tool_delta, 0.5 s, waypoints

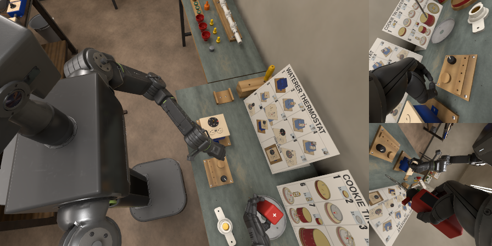R 213 662 -2, 66 26 71, -73 0 68, 35, tips 20 11 104, 17 61 106, 2 58 106, -10 56 102, -24 83 88. L 95 853 202, 5 99 11, -91 0 41, 0, tips 14 -28 91, 16 -45 92, 6 -37 57, -8 -35 51, -17 -33 47. Base. Camera 953, -5 92 40, 100 6 0

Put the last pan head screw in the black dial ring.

R499500500500500500485t496527493i500488497m501490497r500496499l500500500 L368559485500500500500t501496498i500503498m500500500r500500500l500500500 B500500500
